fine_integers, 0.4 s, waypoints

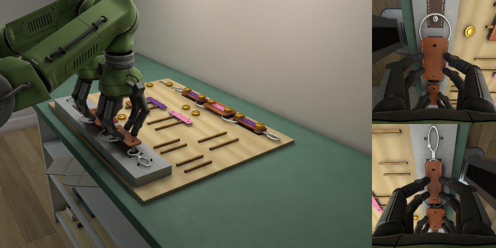R 313 -128 78, 1 1 -100, -100 -1 -1, 16, tips 19 -15 146, 18 18 147, -18 18 147, -18 -17 147. L 311 -2 79, 0 1 -100, 100 -1 0, 37, tips 19 25 147, 18 -28 147, -18 -28 147, -18 28 147. Base. Camera -7 -791 442, 54 72 -43, 81 -59 2
31266,-12820,7821,-22215,22059,-13,1607,1852,-1452,14629,1842,1755,14673,-1842,1791,14658,-1842,-1696,14689,31092,-151,7894,-22323,-22059,-93,3673,1861,2522,14690,1842,-2751,14681,-1842,-2776,14680,-1842,2779,14704,0,0,0

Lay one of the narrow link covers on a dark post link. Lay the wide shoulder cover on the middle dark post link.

31214,-12882,7785,-22272,22116,56,121,1849,-767,14353,1842,561,14202,-1842,606,14236,-1842,-589,14230,31097,-373,7837,-22339,-22068,21,2188,1861,1813,14496,1842,-1578,14404,-1842,-1604,14403,-1842,1471,14419,-5,2,0
